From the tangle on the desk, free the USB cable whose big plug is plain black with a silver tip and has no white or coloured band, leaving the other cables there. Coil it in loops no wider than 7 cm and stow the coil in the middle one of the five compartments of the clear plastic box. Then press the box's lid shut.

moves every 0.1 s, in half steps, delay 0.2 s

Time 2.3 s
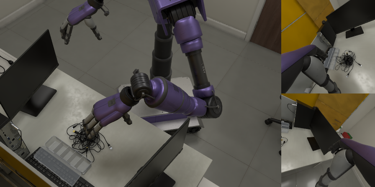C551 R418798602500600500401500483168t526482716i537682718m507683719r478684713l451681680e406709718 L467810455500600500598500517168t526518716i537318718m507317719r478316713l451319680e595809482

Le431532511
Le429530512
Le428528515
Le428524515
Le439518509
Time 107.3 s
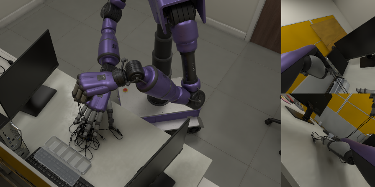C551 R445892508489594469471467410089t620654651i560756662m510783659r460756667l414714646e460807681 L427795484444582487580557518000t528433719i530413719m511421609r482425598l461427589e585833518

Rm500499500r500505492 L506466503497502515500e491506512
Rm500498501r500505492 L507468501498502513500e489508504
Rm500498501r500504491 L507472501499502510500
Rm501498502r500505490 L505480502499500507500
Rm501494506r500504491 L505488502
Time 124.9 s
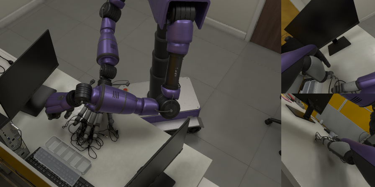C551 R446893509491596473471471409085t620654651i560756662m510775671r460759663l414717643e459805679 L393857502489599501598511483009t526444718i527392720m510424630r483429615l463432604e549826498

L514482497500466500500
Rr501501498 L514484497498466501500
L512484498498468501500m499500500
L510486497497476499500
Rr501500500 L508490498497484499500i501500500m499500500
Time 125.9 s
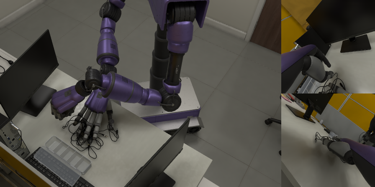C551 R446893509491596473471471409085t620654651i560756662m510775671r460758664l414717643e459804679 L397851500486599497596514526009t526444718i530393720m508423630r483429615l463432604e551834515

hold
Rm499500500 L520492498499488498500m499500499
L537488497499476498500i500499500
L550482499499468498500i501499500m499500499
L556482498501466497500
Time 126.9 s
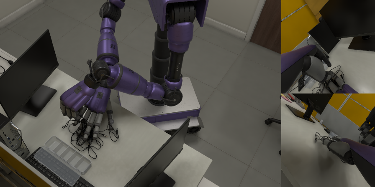C551 R446893509491596473470471409086t620654651i560756662m510775671r460759663l414717643e459804679 L414846498489599494580513559009t526444718i534394719m506424631r483429615l463432604e556840532

L527516499499498494500
L516510500500500496500i501499501m499500500
L507504501m498500500
Li501499500
hold
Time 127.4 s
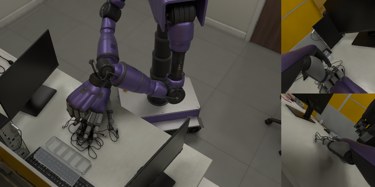C551 R446893509491596473470471409086t620654651i560756662m510775671r460759663l414717643e459804679 L420849498491599493576511564009t526444718i536394720m504423630r483429615l463432604e560840534

hold
hold
L501508502500496500500e479498491
L499516503500492500500e483498486
L500522504500490500500e483498486
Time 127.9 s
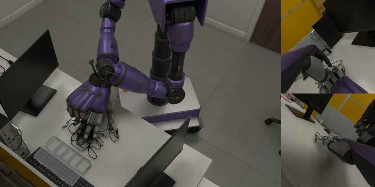C551 R446893509491596473470471409086t620654651i560756662m510775671r460759663l414717643e459804679 L420849498492599493576510565009t526444718i537394719m503423630r483429615l463432604e560840533

Rr500500499 L500522504500490500500e484498488
L500522504500492500500
L500522504500494500500t500505501
Rr499501498 L504516503500496500500t498508502
Rr499500499 Lt497509502
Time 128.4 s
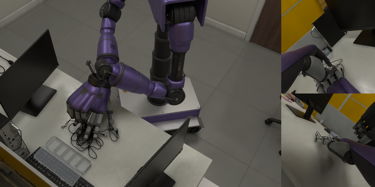C551 R446894509491596473471471409086t620654651i560756662m510775671r461757665l414717643e459804679 L419854498493599493570511570003t529438717i537394719m503423630r483429615l463432604e560840533

Rr499500500 L505506502t497510502
Rr498500500 Lt496511502
Rr498500500 Lt496512502
Rr498501498 Lt495513503
Rr498502498 Lt497503502i499501500
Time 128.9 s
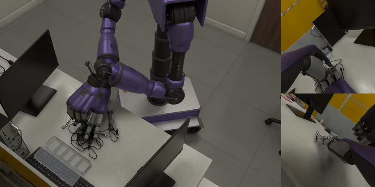C551 R446894509491596473471471409086t620654651i560756662m510775671r461756666l413717643e459805679 L419855498493599493569510571004t528439716i537394719m503423630r483429616l463432604e559840533

Lt498500501
Rr497503497 Lt498498501
Rm500500501r497503495 Lt498498500i499501500
Rl501501499 Lt498498501
Rr498505493l501501498 Lt498498500i497501500m501500500
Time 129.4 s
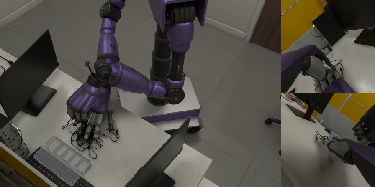C551 R446894509491596473471472409086t620654651i560756662m510775670r460759663l413716644e459804678 L419855498493599493569510571000t528436717i536395719m503423630r483429615l463432604e560840533

Rr498504494 Lt498498500i496501500m503500500
Rr499505493 Lt499498500i496502500m503500500
Rr499504493l501500500 Li497502500m503500500
Rm500501499l501501499 Lt499499501i497503500
Rm500501498r499504494 Lt499499501i498503500m502500500
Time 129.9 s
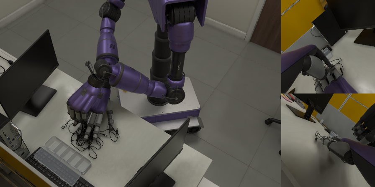C551 R446894509492596473471472409085t620654651i560756662m510774672r459760661l414716643e458804678 L419855499493599493569510571000t528430717i533396720m506424630r483429615l463432604e560840533

Rl501501499 Lt499498501i498504500
Lt499497500i499504500m501500500
Rr499501497 Lt499497500i499504500m501500500
Rr499500499l501500500 Lt499496500i500505500
Li500506500
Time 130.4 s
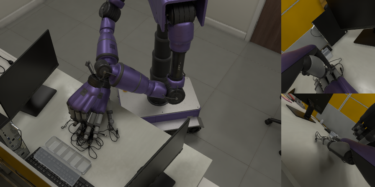C551 R446894509492596474471472408086t620654651i560756662m510775670r459763657l414716643e458803678 L419855499493599493569510571000t527427718i530400720m509424630r483429615l463432604e560840533

Rl500501500 Li500507499
Rr500503495 Lt500491497i500510497m501500499r500500499l500500499
Rm500500501 Lt501479493i502520493m501500495r500500495l500499496
Lt503470489i505529489m501501494l501499495
Rr499504492l500501498 Lt503469488i505531488m501500494r500500495l502499496
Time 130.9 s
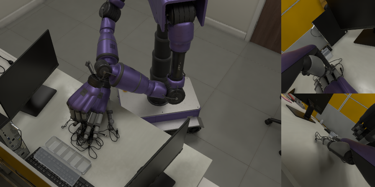C551 R446893509491596473471472409086t620654651i560756662m510775670r460758664l414717643e459804679 L419855498493599493569510571000t526427719i528403721m511424628r483429614l463431603e560840533

Rr499505491 Lm500500494r500500495l501499496
Rr499506489l500500499 Lt503473490i505527490m500500494r500499495l501499496
Rr499507488l499502496 Lt502476491i504525491m500500495r500499495l500499496
Rr499507487 Lt502479493i504521493m500500495r500499495l500499496
Rr498508486 Lt502476491i504525491m500500495r499499495l500499496
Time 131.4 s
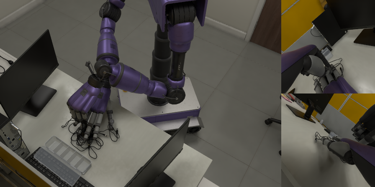C551 R446893509491596473471471409086t620654651i560756662m510775671r460759663l415714648e459804679 L420855498493599492569510571000t526426718i528403721m511424619r483429606l463430596e560840533

Rm500499501r498509484 Lt503473490i505528489m500499495r499499495l500499496
Rr498509484 Lt503470489i505530488m500499496r499498496l500499497
Rr498508485 Lm500498497l500498498
Lm500498497r500497498
L505492497500504500500
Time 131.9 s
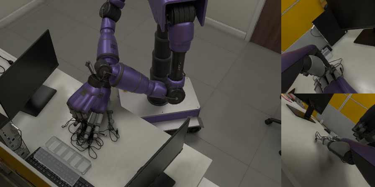C551 R446893509491596473471471409085t620654651i560756662m510775671r459765654l415714648e459804679 L419855498493599492569511571000t526426718i528403721m511423612r482428599l462428590e560840533

L509478491498510501500i506531488
Rr498504491 L510466485499514503500r499499499
Rm499500500r498503492 L511462482499516503500r499499499
Rr499502495 L511462482499516503500t501469488
Rr500501495 L509462483501514502500
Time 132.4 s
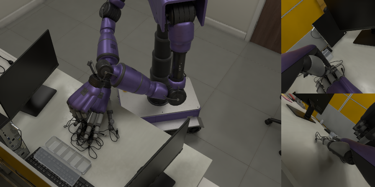C551 R445893509490596473471471409085t620654651i560756662m510775671r458766652l415714648e459804679 L421851496491599492575512566000t529426719i532403721m511421609r482425598l462426589e563839527

Rm501500500r500502495 L511460482501514502500
Rr500499498 L509460483498516501500
Rr500498503 L509464483498514501500
Rr501495508 L508468486499512503500
Rr501494510 L508474489499508503500
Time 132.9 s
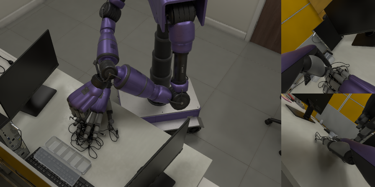C551 R446893509491596473471471409085t620654651i560756662m510775671r458766650l415714648e459804679 L423841492489599493583513554000t529426719i532403721m511421609r482425598l461426589e565835517

Rr501495508 L504488495500504500500
Rr501497505
Rr501498504
Rr501499504 L503498501
Rr501500502
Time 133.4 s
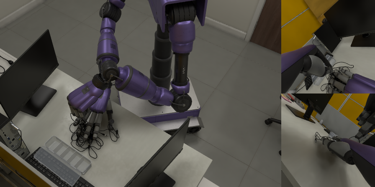C551 R445893509491596473470471409085t620654651i560756662m510775671r459759662l415714648e459805679 L423838490489599493586513549000t529426719i532403721m511421609r482425598l461426589e566834514

L503496501
hold
hold
hold
L505482497497504506500
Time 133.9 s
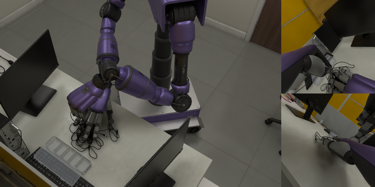C551 R445893509491596472470471409085t620654651i560756662m510775671r459759663l415714648e459805679 L423837490488599493586513549000t529426719i532403721m511421609r482425598l461426589e566834514

Rr501499501 L506468494495506512500
L509460492496508514500
L509460495496508514500
Rr501500500 L507460492495508512500e508492482
Rr501500500 L508460493495508512500e508492482
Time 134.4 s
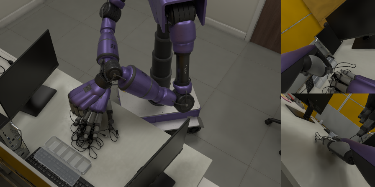C551 R446893509491596472470471409085t620654651i560756662m510775671r460759664l415714648e459805679 L424831489481598491587521544000t529426719i532403721m511421609r482425598l461426589e572833512

L507458492496506514500e508492486
L508460493496506514500e508494489
Rr501498503 L508458493494508515500e506496490
L507458492494508515500e506496490
L507456492494506515500t500472489
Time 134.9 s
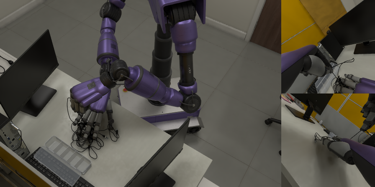C551 R445892509490595471470470409086t620654651i560756662m510775671r460760661l415714648e459805680 L424820487468594488587534536000t529424718i532405721m511421609r482425598l461426589e580830509

Rr500499501 L507458492496506514500
L508464493496508514500
L508464493496508514500
L509464492494506515500
L507460492494506515500
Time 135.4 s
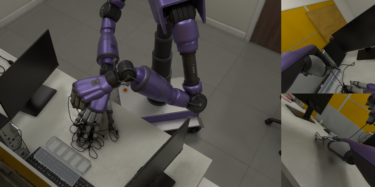C551 R445893509490596472471471409086t620654651i560756662m510775671r460759663l415714648e459805679 L424810485457589488585545528000t529424718i532405721m511421609r482425598l461426589e588827507

L507460492494506515500
L507458492496508514500
L507460492496506514500
Rr501497505 L508464493495506512500
Rr501497505 L505476497
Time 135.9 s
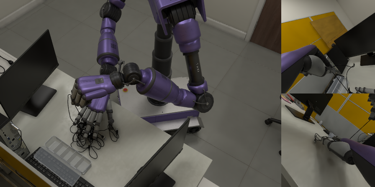C551 R445892508490595471471469409086t620654651i560756662m510776669r459760662l415714648e459805680 L425800482446583487581556520000t529425718i532405721m511421609r482425598l461426589e596824505

L504486500
Rm499497504
Ri500500501m499498503 L504496500
Rr500501499
Rr500502498
